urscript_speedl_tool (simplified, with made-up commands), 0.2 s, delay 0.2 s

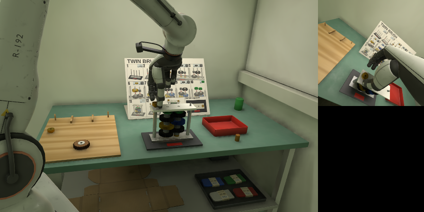R 7 287 824, 0 100 0, -23 0 97, 51, tips 23 25 178, 34 97 178, 9 97 178, -14 57 94, -31 56 85. Base. Camera 459, 2 36 93, 100 -5 0

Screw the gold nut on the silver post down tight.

speedl(in_tool([0.022, -0.009, 0.002, 0.00, 0.00, 0.00]), a=5)
rq_move(194)
set_thumb([-0.009, 0.023, -0.004])
set_index([0.000, 0.000, 0.000])
set_middle([0.000, 0.000, 0.000])
set_ring([0.000, 0.000, 0.000])
set_little([0.000, 0.000, 0.000])
set_base([0.000, 0.000, 0.00])
